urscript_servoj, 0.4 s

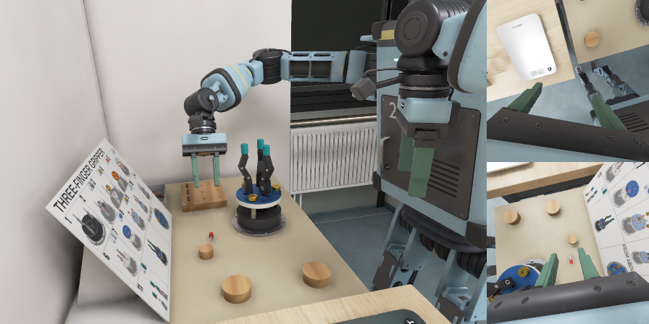R joints 102 39 -110 79 -58 53 122, 548 -173 168, 9 50 -86, 99 -10 5, 38. L joints 98 50 -74 134 -78 102 -129, 291 194 284, 0 0 -100, -57 -82 0, 94. Torso joints 520. Base. Camera 663 553 473, -26 -91 -33, -96 29 -4
servoj([1.7753, 0.6814, -1.9119, 1.3828, -1.0159, 0.9296, 2.1311]) # right
rq_move(167) # right
servoj([1.7097, 0.8793, -1.2899, 2.3440, -1.3543, 1.7731, -2.2573]) # left
rq_move(36) # left
set_torso([0.520])
set_base([0.000, 0.000, 0.0000])

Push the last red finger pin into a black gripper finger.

servoj([1.5387, 0.7041, -1.8736, 1.2603, -0.9288, 0.8108, 1.9471]) # right
servoj([1.7095, 0.8809, -1.2895, 2.3433, -1.3535, 1.7738, -2.2594]) # left
